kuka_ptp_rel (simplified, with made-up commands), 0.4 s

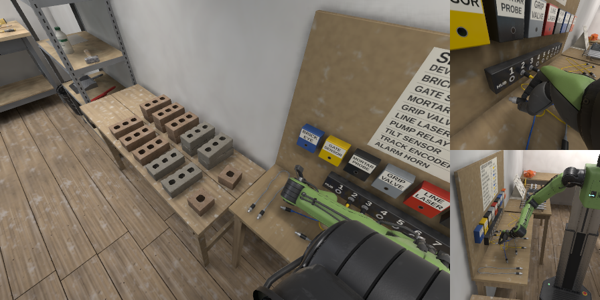R joints -19 46 94 -99 160, 253 -582 929, 22 -47 -86, -81 -57 10, 3, tips 16 33 124, 16 57 126, 7 45 63, -10 43 56. Torso joints 867. Base. Head -34 46. Camera 116 -46 1624, 58 -39 -72, -56 -83 0

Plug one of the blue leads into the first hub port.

PTP_REL {A1 5.61, A2 -1.54, A3 -5.30, A4 -10.38, A5 7.47}
GRIP(0.0)
